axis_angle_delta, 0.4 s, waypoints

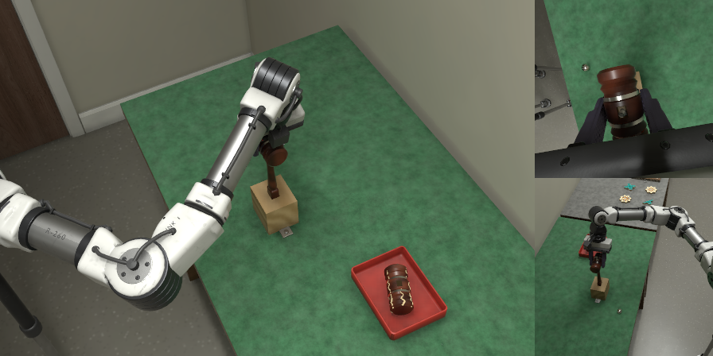R 755 15 225, -4 30 -95, 99 12 0, 44. Camera 557 -844 1189, 14 62 -77, 95 -30 -8

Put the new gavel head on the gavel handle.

position: 0.0 0.0 -0.5; rotation: -0.12 -0.99 -0.09 0.2; gripper: 6.2
